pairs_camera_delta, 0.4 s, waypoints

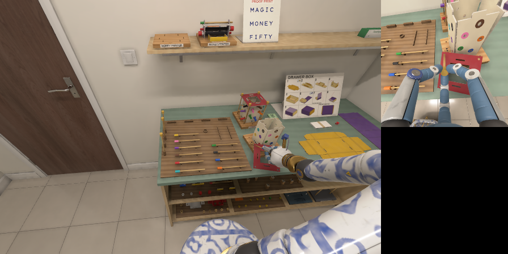R 376 115 801, -10 -13 99, 84 53 15, 10, tips 0 -13 147, 11 6 147, -11 7 146. Base. Head -2 43. Camera 1563, 0 -73 -68

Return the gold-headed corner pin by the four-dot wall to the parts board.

position x=+10 y=-7 z=-7 rotation rx=-3.5 ry=-5.1 rz=-1.1 grip=-10 thumb thumb_x=+0 thumb_y=+8 thumb_z=-4 index index_x=-10 index_y=-7 index_z=-6 middle middle_x=+8 middle_y=-5 middle_z=-5 | base forward=+0 left=+0 turn_left=+0.0 | head pan=-0.1 tilt=+0.0
